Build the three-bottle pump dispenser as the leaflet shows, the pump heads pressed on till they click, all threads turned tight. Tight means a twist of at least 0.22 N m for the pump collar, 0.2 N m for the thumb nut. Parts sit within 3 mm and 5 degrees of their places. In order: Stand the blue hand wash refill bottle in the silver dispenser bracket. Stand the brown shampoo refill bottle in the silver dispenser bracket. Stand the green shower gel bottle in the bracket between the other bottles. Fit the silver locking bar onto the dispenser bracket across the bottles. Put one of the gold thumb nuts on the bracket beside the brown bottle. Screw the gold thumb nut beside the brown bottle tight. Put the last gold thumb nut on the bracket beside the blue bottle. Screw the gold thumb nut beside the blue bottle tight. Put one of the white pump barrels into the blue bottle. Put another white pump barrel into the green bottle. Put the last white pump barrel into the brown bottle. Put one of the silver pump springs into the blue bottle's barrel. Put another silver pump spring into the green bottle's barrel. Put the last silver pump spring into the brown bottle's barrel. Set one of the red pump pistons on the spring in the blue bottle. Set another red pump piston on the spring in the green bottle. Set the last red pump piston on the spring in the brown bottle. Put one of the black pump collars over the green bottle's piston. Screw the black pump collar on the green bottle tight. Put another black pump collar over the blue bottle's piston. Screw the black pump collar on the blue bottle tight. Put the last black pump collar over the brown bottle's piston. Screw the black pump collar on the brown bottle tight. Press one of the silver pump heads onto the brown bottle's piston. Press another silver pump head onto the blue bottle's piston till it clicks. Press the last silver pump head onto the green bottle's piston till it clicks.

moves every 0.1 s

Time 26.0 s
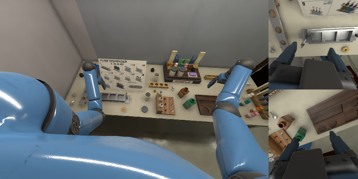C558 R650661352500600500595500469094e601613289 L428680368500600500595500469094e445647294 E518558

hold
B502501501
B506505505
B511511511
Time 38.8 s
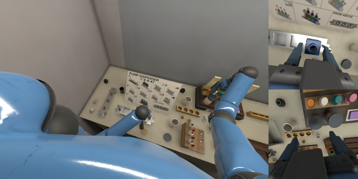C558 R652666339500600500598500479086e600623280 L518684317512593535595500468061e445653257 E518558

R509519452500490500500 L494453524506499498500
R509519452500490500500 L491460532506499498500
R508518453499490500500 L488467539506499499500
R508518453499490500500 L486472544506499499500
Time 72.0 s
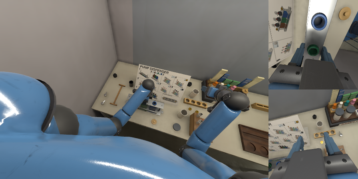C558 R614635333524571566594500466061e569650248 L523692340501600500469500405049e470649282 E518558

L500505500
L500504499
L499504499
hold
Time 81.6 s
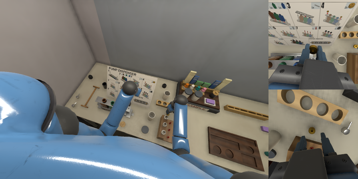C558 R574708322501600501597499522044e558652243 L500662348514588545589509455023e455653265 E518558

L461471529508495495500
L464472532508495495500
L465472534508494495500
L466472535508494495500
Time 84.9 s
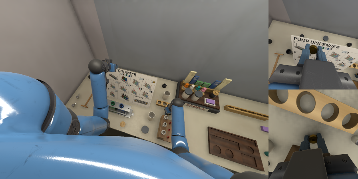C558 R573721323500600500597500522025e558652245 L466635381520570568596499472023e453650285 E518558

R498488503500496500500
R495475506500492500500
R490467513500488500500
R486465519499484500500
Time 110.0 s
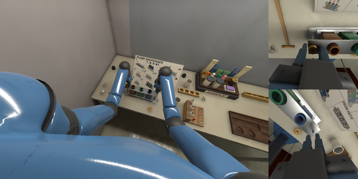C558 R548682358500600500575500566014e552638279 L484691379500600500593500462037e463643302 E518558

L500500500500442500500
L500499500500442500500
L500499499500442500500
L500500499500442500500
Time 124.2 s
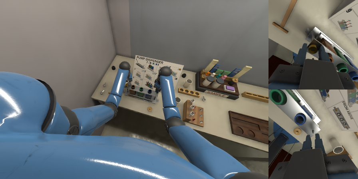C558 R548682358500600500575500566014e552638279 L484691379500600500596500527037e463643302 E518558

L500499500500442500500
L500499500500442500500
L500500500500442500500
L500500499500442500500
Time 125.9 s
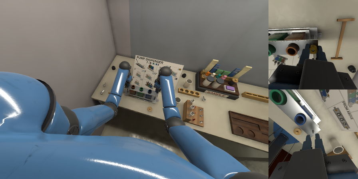C558 R548682358500600500575500566014e553638279 L484691379500600500416500555023e463643302 E518558

L500500499500547500500
L500500499500555500500
L500500499500555500500
L501500499500555500500
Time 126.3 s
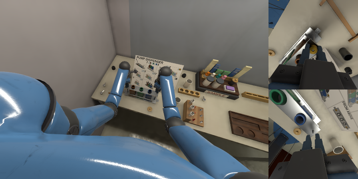C558 R548682358500600500575500566014e552638279 L484691379500600500484500599023e463643302 E518558

L501500499500555500500
L500500499500555500500
L500500499500555500500
L500500499500555500500
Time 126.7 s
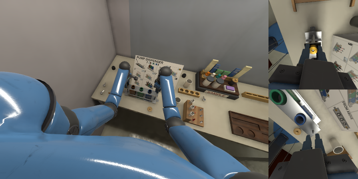C558 R548682358500600500575500566014e552638279 L484691379500600500562500578023e463643302 E518558

L500500499500555500500
L501500499500556500500
L501500499500556500500
L501500499500555500500
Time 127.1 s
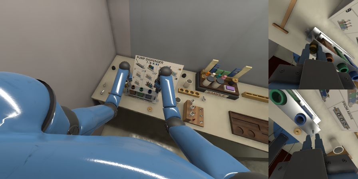C558 R548682358500600500575500566014e553638279 L484691379500600500599500515023e463643302 E518558

L500500499500555500500
L500500499500555500500
L500500499500555500500
L501500499500555500500
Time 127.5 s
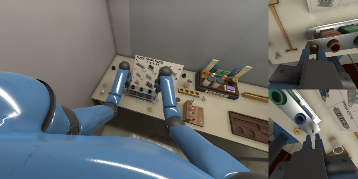C558 R548682358500600500575500566014e552638279 L484691379500600500571500429023e463643302 E518558

L501500499500555500500
L501500499500556500500
L501500499500556500500
L500500499500555500500
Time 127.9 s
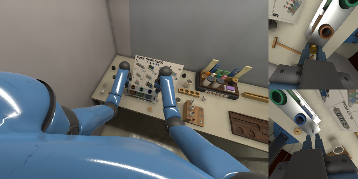C558 R548682358500600500575500566014e553638279 L484691379500600500494500400023e463643302 E518558

L500500499500554500500
L501500499500551500500
L501500499500548500500
L501500499500546500500
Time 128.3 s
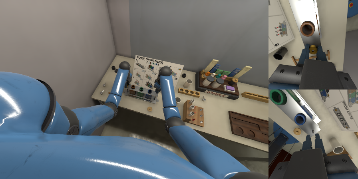C558 R548682358500600500575500566014e553638279 L484691379500600500429500430025e463643302 E518558

L500500499500543500500
L500500500500539500500
L500500501500533499500
L500500501500520499500
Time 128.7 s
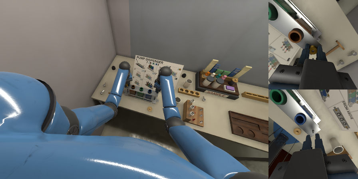C558 R548682358500600500575500566014e552638279 L484691379500600499404500472024e463643302 E518558

hold
hold
L500500500501509500500
L500500500501518500500
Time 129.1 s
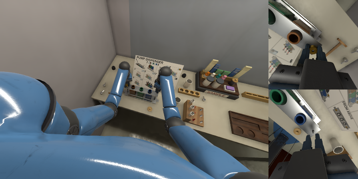C558 R548682358500600500575500566014e552638279 L484691379500600500401500485023e463643302 E518558

L500500500500519500500
L500500500500516500500
L500500500500510500500
hold
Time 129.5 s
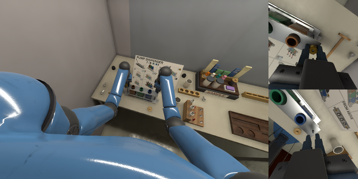C558 R548682358500600500575500566014e552638279 L484691379500600500400500503024e463643302 E518558

hold
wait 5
L500500500500501500514
hold
hold
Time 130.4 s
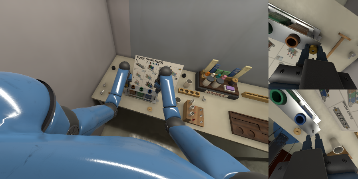C558 R548682358500600500575500566014e552638279 L484691379500600500400500503025e463643302 E518558

hold
hold
L500500499
R505501494500498500500 L499491498500499500500
R513503483500493500500 L498476497500496500500
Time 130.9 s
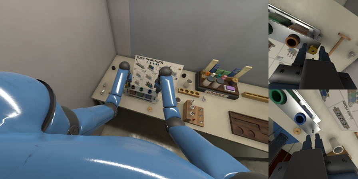C558 R549682357500600500574500567014e553638278 L483690378500600500400500503038e463643302 E518558

R522505473500489500530 L489472490501491500500
R529507465500486500500 L474481477502487499500
R532507461500485500500 L463494467502484499506
R532507460500484500500 L459505464501483500500
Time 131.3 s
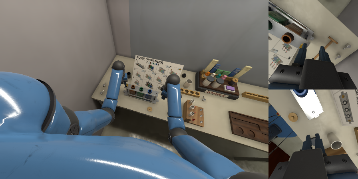C558 R561685343500600501559500581014e557646265 L473682370501600503401501485038e458647293 E518558

R532508461500484499500 L459512464499483500500
R533509461499484499500 L460516465497483500500
R533508462499484500500 L461518466497483501500
R533508462500484500500 L462519466498483501500
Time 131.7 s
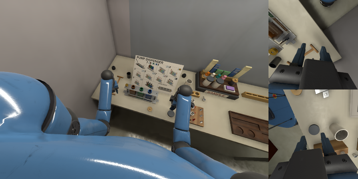C558 R575688326500600500538500593044e560651250 L456689354501600500408501460044e453652277 E518558

R533508461500484499500 L462518466499484501500
R533508461500484499500 L463516467500484501500
R532508461499484500500 L469514473500487500500
R532508461499484500500 L478510481500491500500
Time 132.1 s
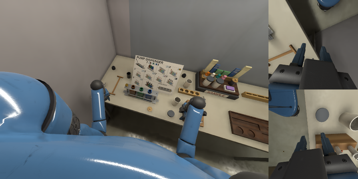C558 R590692309499600500514500599044e559653238 L440696341501600500420501440044e452653264 E518558

R533508462500484499500 L487506489500494501500
R533508463500484499500 L495503496
R532508463499485499500
R530507465499485499500
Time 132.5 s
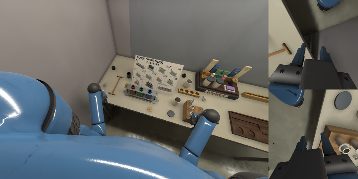C558 R604695291500600500490500600044e556653230 L437698338500600500424500435044e453653261 E518558

R526506471500487499500
R519504479500491500500
R511502487499495500500
hold
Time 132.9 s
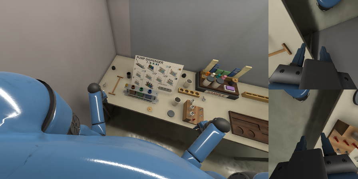C558 R612697282499600500476500597044e555653228 L437698338500600500424500436044e453653261 E518558

hold
hold
R500500500
B499500500
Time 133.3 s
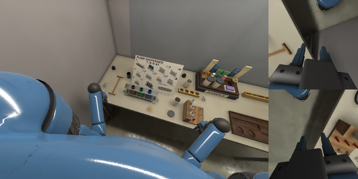C558 R613697281500600500475500597044e555653228 L437698338500600500424500436044e453653261 E518558

B493500500
B482500500
B470500500
B458500500
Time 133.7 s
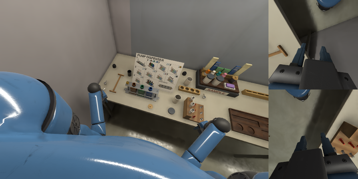C559 R612698280500600499476501597044e555653228 L436698337500600499424499436044e453653261 E518558

B448500500
R499498496 B442500500
B439500500
B438500500
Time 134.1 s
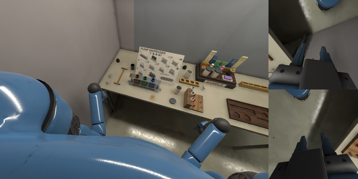C558 R613697282500600500476500597044e556653232 L437697338500600500424500436044e454653265 E518558

B440500500
L500500501 B444500500
B451500500
B460500500
